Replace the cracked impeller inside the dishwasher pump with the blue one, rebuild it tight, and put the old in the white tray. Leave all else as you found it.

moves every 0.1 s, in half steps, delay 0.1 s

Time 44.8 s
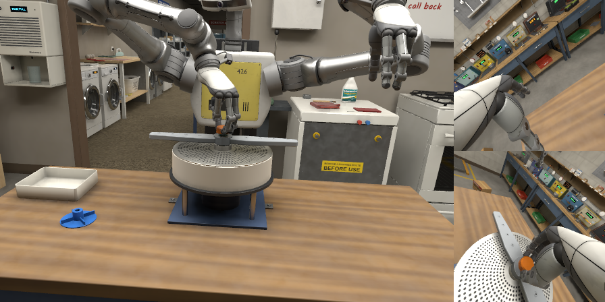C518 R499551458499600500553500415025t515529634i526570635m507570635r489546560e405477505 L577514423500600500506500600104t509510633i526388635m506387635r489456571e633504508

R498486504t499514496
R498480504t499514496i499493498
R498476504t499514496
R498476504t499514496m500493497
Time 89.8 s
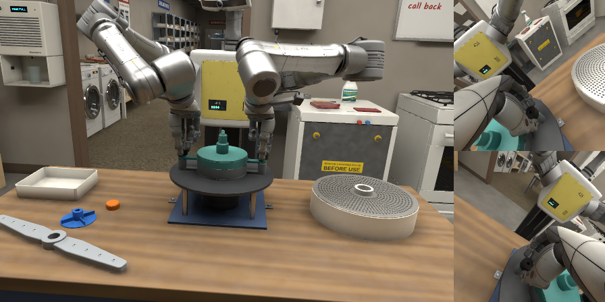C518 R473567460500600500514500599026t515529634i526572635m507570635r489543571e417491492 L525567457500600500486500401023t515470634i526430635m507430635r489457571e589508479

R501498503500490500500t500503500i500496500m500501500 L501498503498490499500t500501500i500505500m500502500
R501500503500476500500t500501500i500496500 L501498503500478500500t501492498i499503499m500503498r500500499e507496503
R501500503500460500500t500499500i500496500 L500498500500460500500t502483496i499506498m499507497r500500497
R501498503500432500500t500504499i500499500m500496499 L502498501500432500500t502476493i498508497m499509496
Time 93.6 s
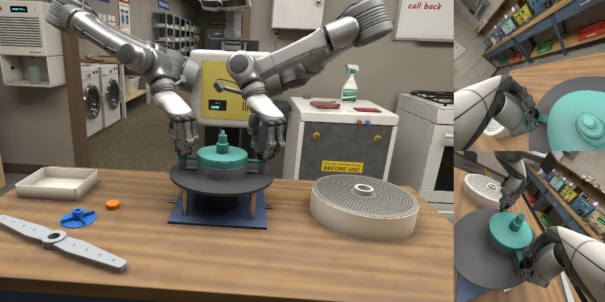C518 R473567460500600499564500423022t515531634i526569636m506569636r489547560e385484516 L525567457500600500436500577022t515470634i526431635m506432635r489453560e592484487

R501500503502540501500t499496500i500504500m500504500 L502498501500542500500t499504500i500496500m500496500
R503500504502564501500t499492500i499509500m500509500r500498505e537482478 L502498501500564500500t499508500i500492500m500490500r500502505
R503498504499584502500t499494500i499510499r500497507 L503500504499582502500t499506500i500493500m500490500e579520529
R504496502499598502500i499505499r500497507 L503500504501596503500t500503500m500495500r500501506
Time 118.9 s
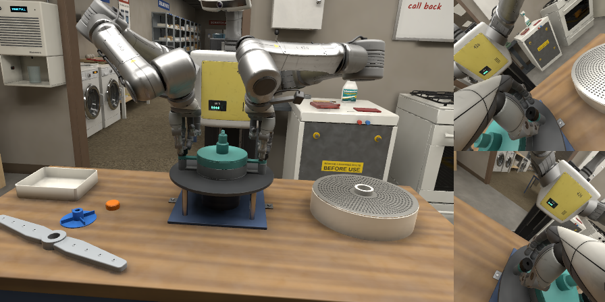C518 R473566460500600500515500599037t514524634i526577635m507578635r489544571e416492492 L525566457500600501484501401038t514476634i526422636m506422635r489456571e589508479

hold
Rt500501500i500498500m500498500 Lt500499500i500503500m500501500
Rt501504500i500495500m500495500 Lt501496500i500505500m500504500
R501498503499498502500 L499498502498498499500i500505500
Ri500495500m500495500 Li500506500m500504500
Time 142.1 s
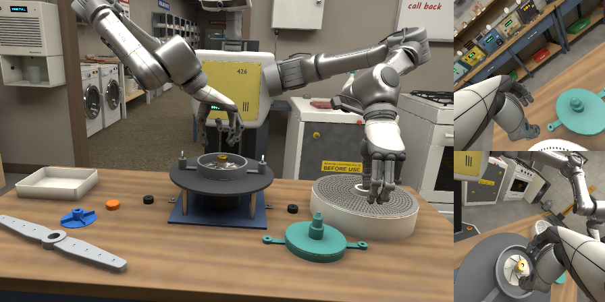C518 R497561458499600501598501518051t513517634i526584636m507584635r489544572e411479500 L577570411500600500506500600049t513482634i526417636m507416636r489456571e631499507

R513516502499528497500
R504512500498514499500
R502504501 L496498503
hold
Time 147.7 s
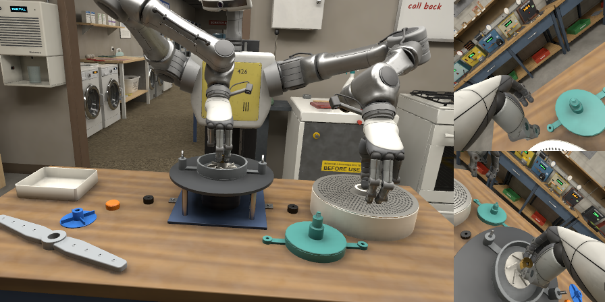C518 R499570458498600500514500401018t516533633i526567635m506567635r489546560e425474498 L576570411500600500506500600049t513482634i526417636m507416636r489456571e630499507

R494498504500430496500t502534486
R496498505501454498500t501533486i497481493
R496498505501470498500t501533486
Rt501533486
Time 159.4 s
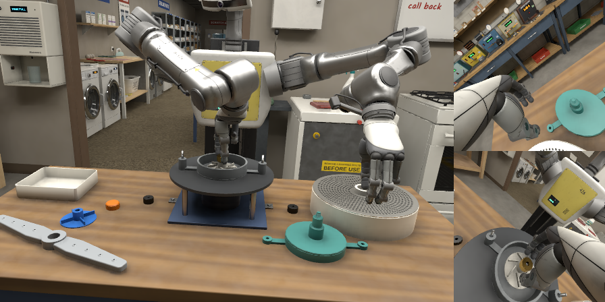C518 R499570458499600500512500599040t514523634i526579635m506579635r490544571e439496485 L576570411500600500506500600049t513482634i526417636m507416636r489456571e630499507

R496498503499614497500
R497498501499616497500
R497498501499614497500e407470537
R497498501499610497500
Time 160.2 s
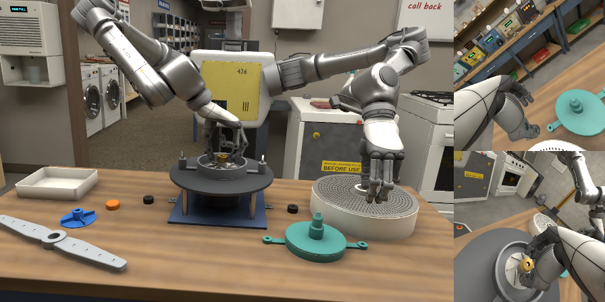C518 R499570459499600500599500511040t514523634i526579635m506579635r490544571e410484498 L576570411500600500506500600049t513482634i526417636m507416636r489456571e631499507

R497498501498514499500
hold
R498498504
hold
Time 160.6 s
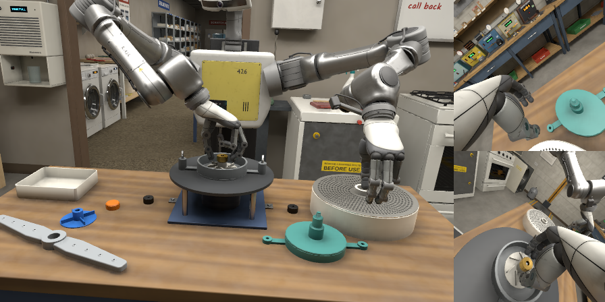C518 R499570458500600500600500505040t514523634i526579635m506579635r490544571e410483499 L576570411500600500506500600049t513482634i526417636m507416636r489456571e630499507

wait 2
Rt500503500i500497500m501497500
R499498502500498500500t501504500i500496500m501495500
Ri500496500m500495500
R499498502500498500500t500503500i500496500m500495500
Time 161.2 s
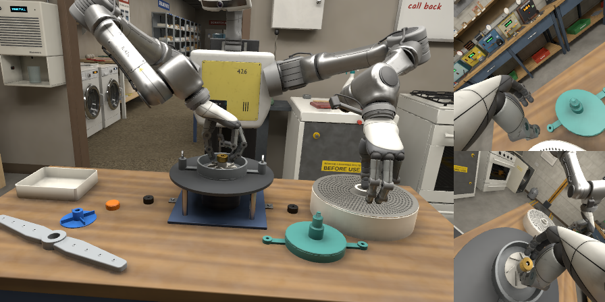C518 R499570458500600500600500506033t515526634i526575635m507575635r490544571e410483498 L576570411500600500506500600049t513482634i526417636m507416636r489456571e631499507

R499498502500498500500t500503500i500496500m500495500
Ri500496500m500495500
R498500504500494500500t500503500i500496500m500495500
R496500503500490500500t500503500i500496500m500495500
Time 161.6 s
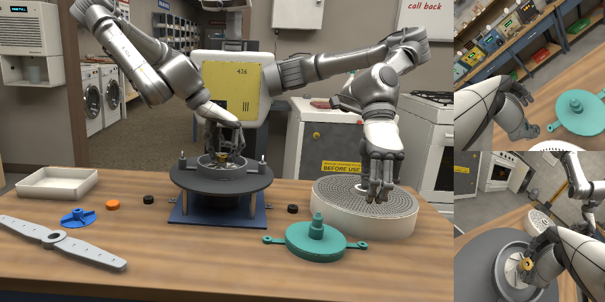C518 R499570458500600500600500507025t515529634i526571635m507570635r490544571e410483498 L576570411500600500506500600049t513482634i526417636m507416636r489456571e631499507

R497498501498476499500t501503500i500496500m500499500
R499498502500460500500t500499500i500496500
R498500504500430500500t500504499i499499499m500497498
R498500504500404500500t501512497i499495498m500492497r500500498
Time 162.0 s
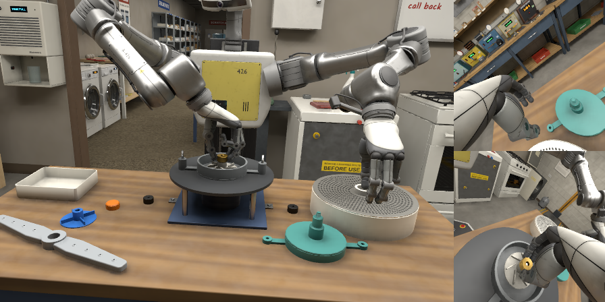C518 R499570458500600499593500537023t515529634i526568636m507568636r490544571e413489494 L576570411500600500506500600049t513482634i526417636m507416636r489456571e631499507

R499500502500392500500t502520494i498492497m499490496r500500497
R499498502500388500500t502521494i498490497m499489496e600536459
R498498504500388500500t502520494r500500497
R498498504499388502500t501519494r500500497
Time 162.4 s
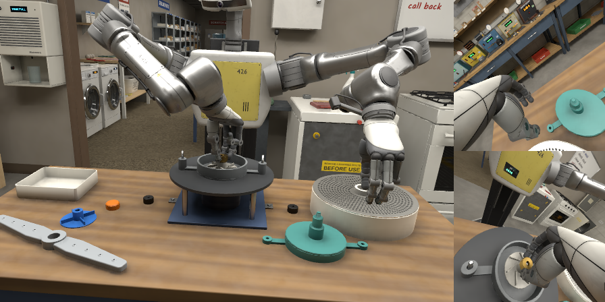C518 R499570458501600499549500587020t516532634i525569635m506568635r490544568e425495488 L576570411500600500506500600049t513482634i526417636m507416636r489456571e631499507

R498498504499388502500t501519494i499490497
R498498504499388502500t501519494r499500497e599502493
R500498504498388504500t501519494r499500497
R500498504496388503500t501519494
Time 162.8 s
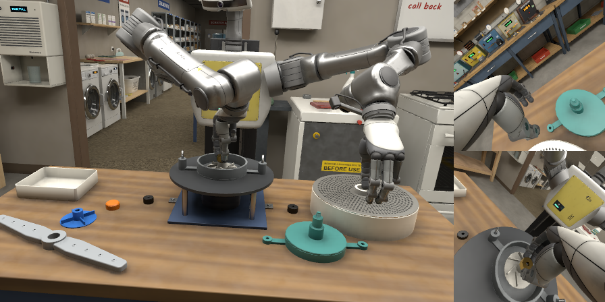C518 R499570458501600501463500593020t515532634i526568635m506567635r489544564e448496485 L576570411500600500506500600049t513482634i526417636m507416636r489456571e630499507

R498498504497386501500t501519494r500501497
R498498504497388501500t501519494e543462516
R498498504497386501500t501519494r500501498
R498498504497386501500t500519494r500502499
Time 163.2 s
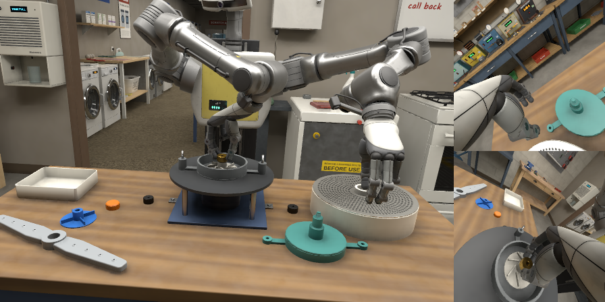C518 R499570458501600501407500538019t515532634i526568635m506567635r489545561e455489488 L576570411500600500506500600049t513482634i526417636m507416636r489456571e630499507

R498498504497386501500t500519494
R498500504497388501500t500519494e481452520
R498500504498388499500t500519494
R499498502498388499500t500519494
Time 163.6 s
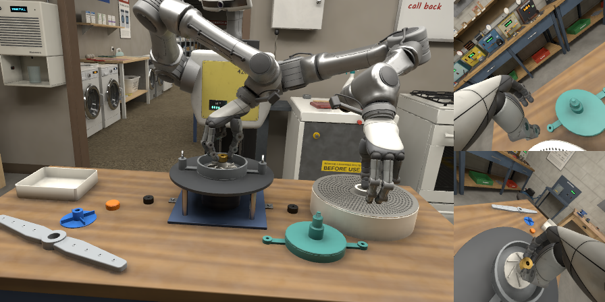C518 R499570458499600501408500460019t516532634i526568635m506567635r489547560e451479492 L576570411500600500506500600049t513482634i526417636m507416636r489456571e630499507

R499498502499386497500t500519494
R498498504499386497500t500519494e420476519
R498498504499386497500t500519494
R498498504498388499500t500519494
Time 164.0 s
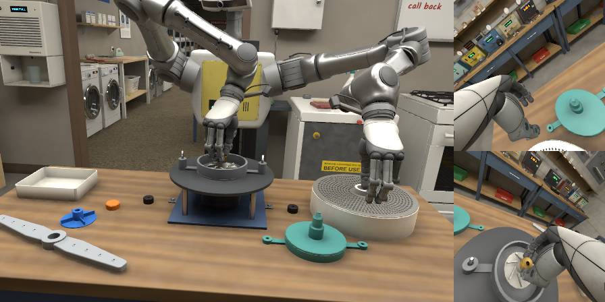C518 R499570458499600500466500406019t516532634i526568635m506567635r489547560e435473496 L576570411500600500506500600049t513482634i526417636m507416636r489456571e630499507

R500498504501388498500t500519494e390514516
R500498504501390498500t499519494
R498498504499408497500t499519494
R498498504500430496500t499519494
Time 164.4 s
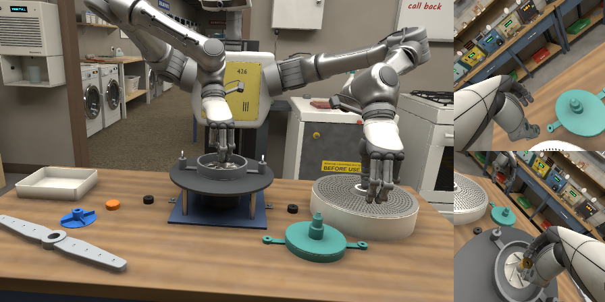C518 R499570458498600500532500405019t516532634i526568635m506567635r489547560e419476499 L576570411500600500506500600049t513482634i526417636m507416636r489456571e630499507

R500498504502456496500t499519494
R498498504501474498500t499519494e477516502
R500498504501488498500t499519494
Rt499519494
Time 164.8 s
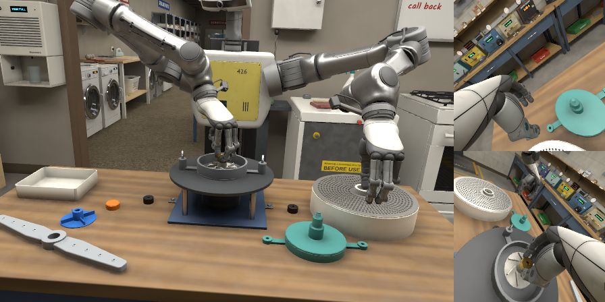C518 R499570458499600499559500419019t516532634i526568635m506567635r489547560e409480500 L576570411500600500506500600049t513482634i526417636m507416636r489456571e631499507

Rt499519494
Rt499519494
Rt499514496i499493498m500493497
Rt499505499i499497499m500498499
Rt500499500i500501500m500501500
R498498504500504500500
R498498504500508500500t500499500i500501500
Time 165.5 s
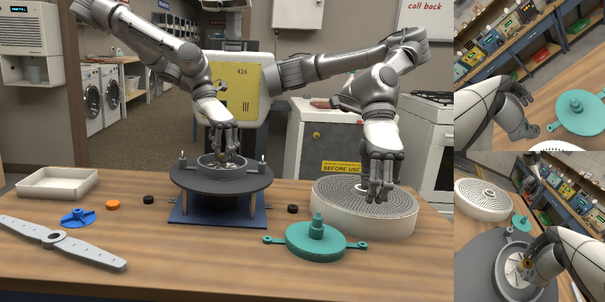C518 R499570458500600500559500419022t515531634i526569635m506569636r489547560e409480500 L576570411500600500506500600049t513482634i526417636m507416636r489456571e631499507

R498500504500518500500m500500499
R499500502500534500500t500497500i500503500m500502500
R498500504500564500500t499494500i500507500m500509500r500499503
R500498504500594500500t499492500i500508500m501511500r500499506e592468485
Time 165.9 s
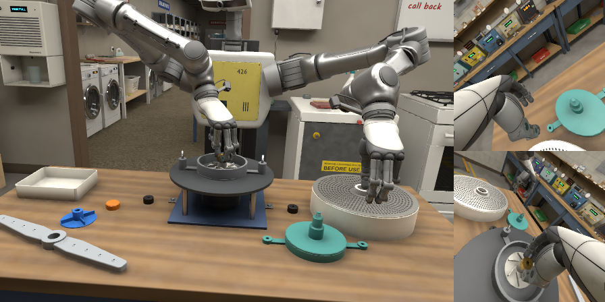C518 R499570458500600500543500410026t515529634i526572635m506570635r489547560e415477499 L576570411500600500506500600049t513482634i526417636m507416636r489456571e631499507

R501498503500612500500t499495500m501507500
R502496501499616502500t500498500r500499506
R499498502501614503500r500498505e614500480
R498500504501614503500
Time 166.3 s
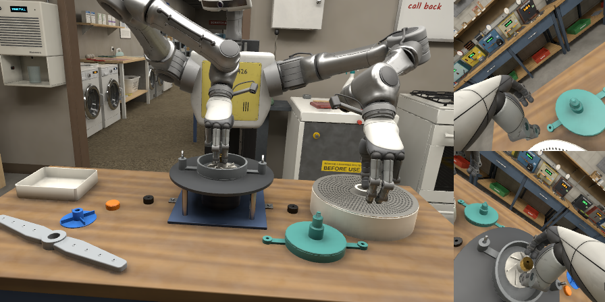C518 R499570458501600500478501402040t514523634i526579635m507579635r489545567e431474497 L577570411500600500506500600049t513482634i526417636m507416636r489456571e630499507

R498498504501614503500r500499502
R498498504501616503500
R499500502501616503500r500500501
R499500502501614503500
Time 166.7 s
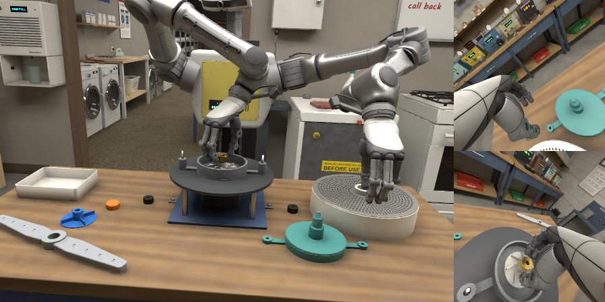C518 R499570458501600500409501458040t514523634i526579635m507579635r489544571e452480492 L576570411500600500506500600049t513482634i526417636m507416636r489456571e630499507

R499500502502614501500e537552478
R497498501500614500500
R496500503500614500500
R496500503500612500500
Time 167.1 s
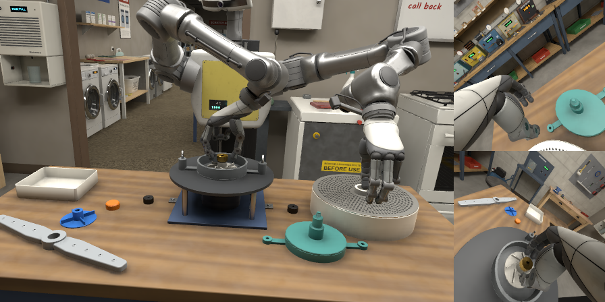C518 R499570458500600500407500537040t514523634i526579635m507579635r489544571e455489488 L576570411500600500506500600049t513482634i526417636m507416636r489456571e630499507

R497500501503614499500
R497498501503614499500e459542484
R497498501501614498500
R496498503500612500500
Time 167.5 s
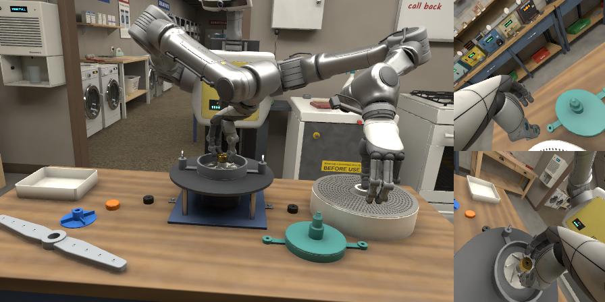C518 R499570458500600500463500593040t514523634i526579635m507579635r489544571e447497485 L576570411500600500506500600049t513482634i526417636m507416636r489456571e630499507

R496498503501614498500
R496498503499614497500e405494512
R496498503499614497500
R496498503499614497500
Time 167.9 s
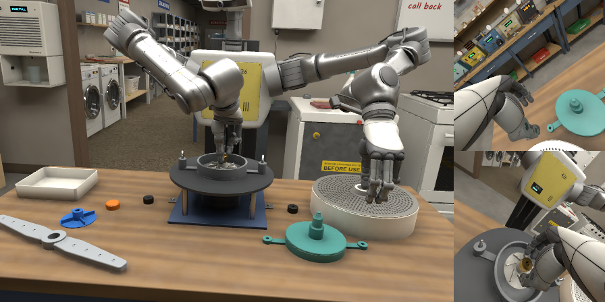C518 R499570458499600500541501591040t514523634i526579635m507579635r489544571e428495487 L576570411500600500506500600049t513482634i526417636m507416636r489456571e631499507

R496498503499614497500
R497496501499610497500
R497496501499592497500e444462537
R498496504497570496500
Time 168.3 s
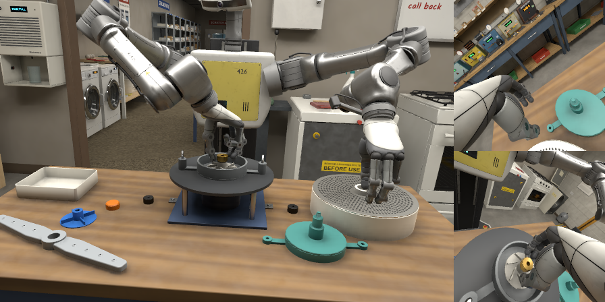C518 R499570458499600500594501535040t514523634i526579635m507579635r489544571e412488495 L576570411500600500506500600049t513482634i526417636m507416636r489456571e631499507

R498498504497546496500
R499498502499528497500
R497498501498514499500
hold
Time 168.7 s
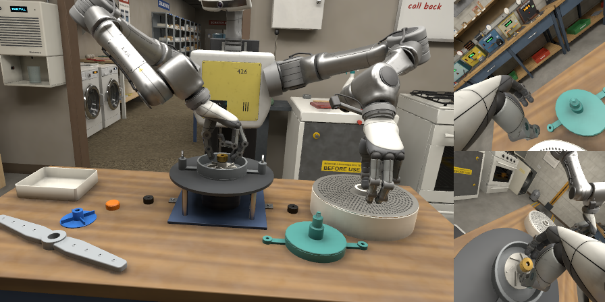C518 R499570458500600500600500506040t514523634i526579635m507579635r489544571e409484498 L576570411500600500506500600049t513482634i526417636m507416636r489456571e630499507

hold
hold
R498500504500498500500t500503500i500497500m500496500
Rt501504500i500496500m500495500
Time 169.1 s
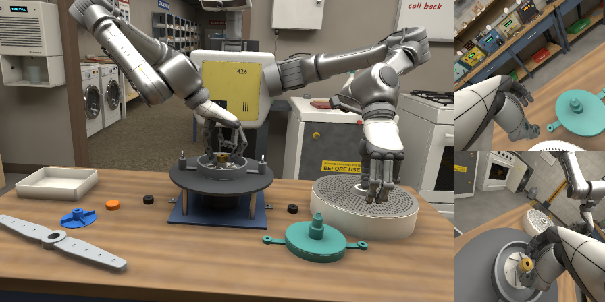C518 R499570458500600499600500505039t514523634i526578635m507578635r489544571e409483499 L576570411500600500506500600049t513482634i526417636m507416636r489456571e630499507

R499500502500498500500i500496500m500495500
R499498502500498500500t501503500i500496500m500495500
R498498504500498500500t500503500i500496500m500495500
R498498504500498500500t500503500i500496500m500495500
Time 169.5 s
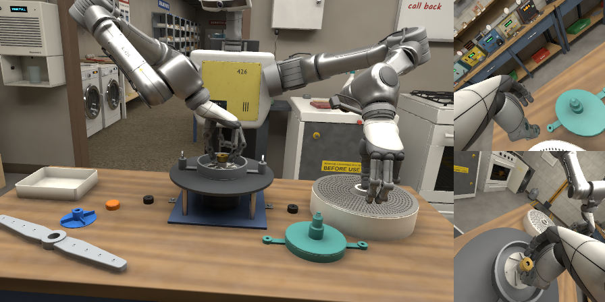C518 R499570458500600500600500506028t515527634i526573635m507572635r489544571e410484498 L576570411500600500506500600049t513482634i526417636m507416636r489456571e630499507

R499498502500494500500t500503500i500496500m500495500
R499498502500490500500t500503500i500496500m500495500
R499498502500478500500t501504500i500495500m500500499
R496498503500460500500t500499500i500495500m500501499
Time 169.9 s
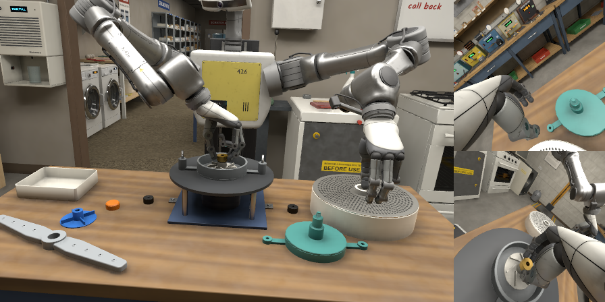C518 R499570458500600500599500515022t515529634i526568635m507568636r489544571e410485497 L576570411500600500506500600049t513482634i526417636m507416636r489456571e631499507

R497500501500430500500i499495500
R499500502500404500500t501507499i499497499m500494499r500500499
R499500502500392500500t501516496i498493497m500490497r500500497
R499498502500390500500t502523493i498489496m499488496e595538459
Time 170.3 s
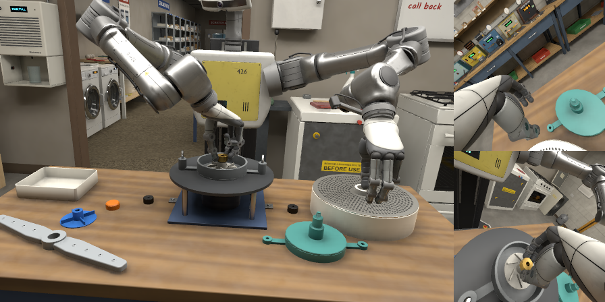C518 R499570458500600499573500568020t515531634i526568636m507567635r489544570e420494490 L576570411500600500506500600049t513482634i526417636m507416636r489456571e631499507

R498498504500390500500t502521494r500500497
R498498504499390502500t502520494i498488496r500500497
R500498504499390502500t501520494r500500497e608510483
R500498504499388502500t501520493r500500497
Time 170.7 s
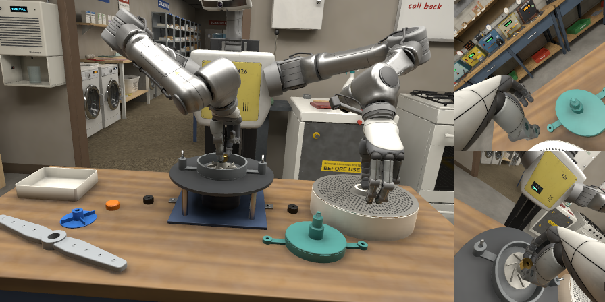C518 R499570458501600500504500600019t515532634i526567635m506567635r489544566e439498485 L576570411500600500506500600049t513482634i526417636m507416636r489456571e631499507

R500498504499388502500t501520493r500501497
R500498504499390502500t501521493r500501497
R500498504497388501500t501521494i498489497r500501497e561472512
R500498504497388501500t501521494
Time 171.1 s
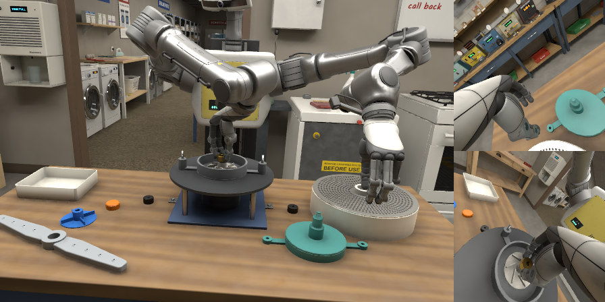C518 R499570458501600501439500580019t515531634i526567635m506566635r489545563e450496485 L576570411500600500506500600049t513482634i526417636m507416636r489456571e630499507

R500498504497388501500t501520494r500501498
R500500504497388501500t501520494i498489496
R498500504497388501500t500520494r500502499e499452520
R498498504497388501500t500520494
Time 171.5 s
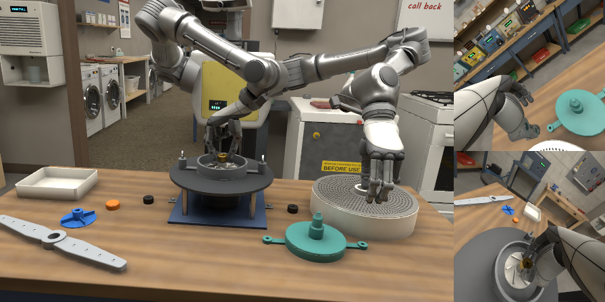C518 R499570458500600501400500503019t515532634i526567635m506566635r489546561e454484490 L576570411500600500506500600049t513482634i526417636m507416636r489456571e630499507

R500498504500388500500t500521493
R500500504500388500500t500521493
R498500504498388499500t500520494e440466518
R498498504499388497500t500520494
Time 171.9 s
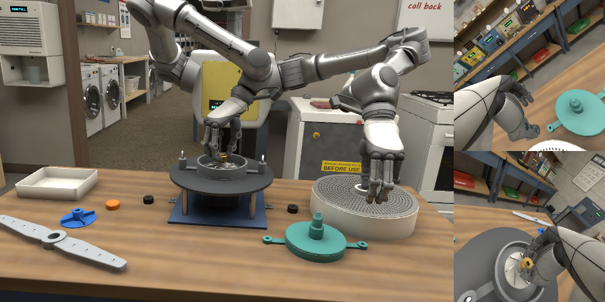C518 R499570458499600500427500431019t516532634i526567635m506566635r489547560e446476494 L576570411500600500506500600049t513482634i526417636m507416636r489456571e630499507

R498498504499388497500t500520494
R498500504499388497500t500520494m500489496
R500500504499388497500t499520494e394508517
R497498505501392498500t499520494
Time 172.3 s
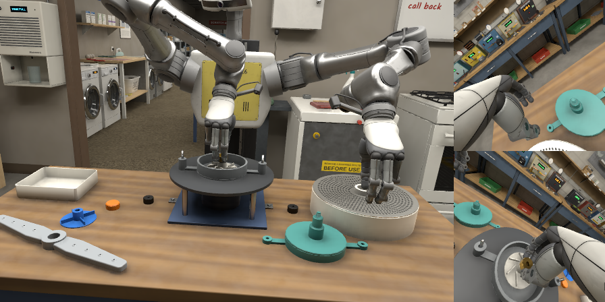C518 R499570458499600500488500401019t515532634i526567635m506566635r489547560e431474496 L576570411500600500506500600049t513482634i526417636m507416636r489456571e630499507

R497498505499408497500t499521494i498490497
R498498504499430497500t499520494
R498498504499454497500t499520493
R500498504501472498500t499520493
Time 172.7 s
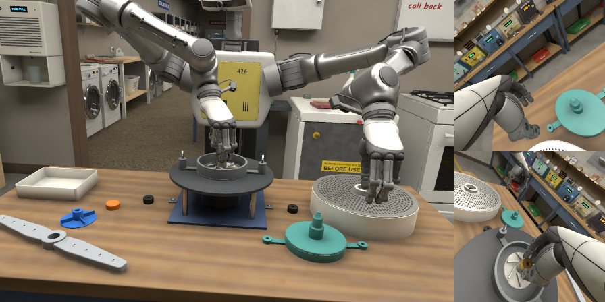C518 R499570458499600499548500412019t515532634i526567635m506566635r489547560e412479500 L576570411500600500506500600049t513482634i526417636m507416636r489456571e631499507

R498496504501486498500t499520493
R498494504t499520493
R498488504t498520494
R500480504t498520494
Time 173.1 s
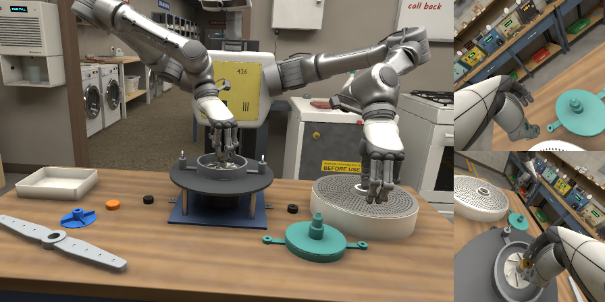C518 R499569458499600500553500415019t516532634i526567635m506567635r489547560e410480500 L576570411500600500506500600049t513482634i526417636m507416636r489456571e631499507

R498476504t498520494m500489495e499490506
R498476504t498520494e499490506
R499480502t498520494e496494505
R499486502t498521493e497500501
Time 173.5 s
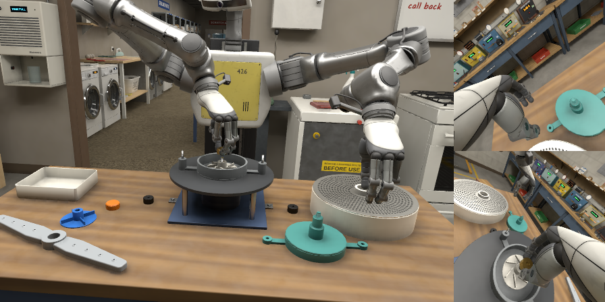C518 R499564459499600500553500415019t515531634i525567635m506566635r489547560e410477502 L576570411500600500506500600049t513482634i526417636m507416636r489456571e630499507

Rt498521493e498502499
Rt498521493
Rt497521493
Rt497521493
R496496503t498524492i498489496m500488494
R487488505500504500500t498526491i498487496m500487494
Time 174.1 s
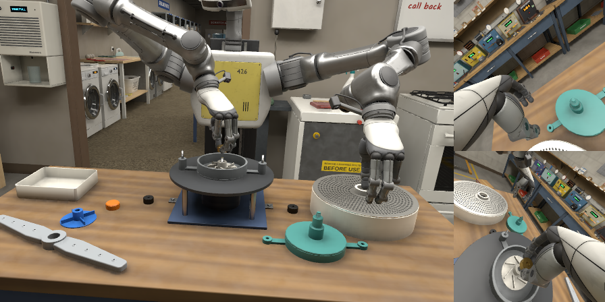C518 R499564458499600500553500415019t515531634i525567635m506566635r489547560e410477502 L576570411500600500506500600049t513482634i526417636m507416636r489456571e630499507

R473480505500512500500t498527490m500486493
R451474510500522500500t498527490
R429472512500532500500t498527490
R408480515500542500500t498527490i498487495e456476545
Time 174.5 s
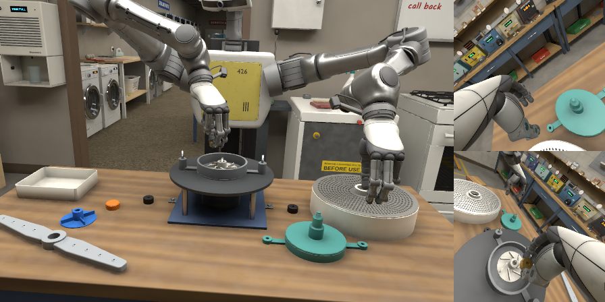C518 R490559460500600500540500408018t515532634i526567636m506566635r489547560e404474508 L576570411500600500506500600049t513482634i526417636m507416636r489456571e630499507

R395492516500550500500t498527490e453480546
R392504517500552500500t497527490e455492543
R392518517499550502500t497527490e457502535
R396536516501548503500t497527490e464510523
